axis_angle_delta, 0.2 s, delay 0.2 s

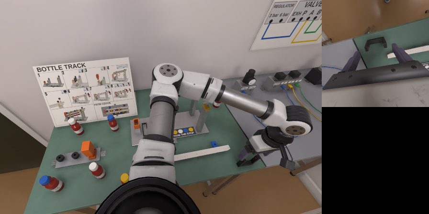R 394 -414 87, 0 0 -100, 4 100 0, 91. Base. Camera 246 -16 626, 64 -14 -75, -21 -98 0

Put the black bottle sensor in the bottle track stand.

position: -0.3 0.2 -3.3; rotation: 0.00 0.00 -1.00 0.5
base: 0.0 0.0 0.0
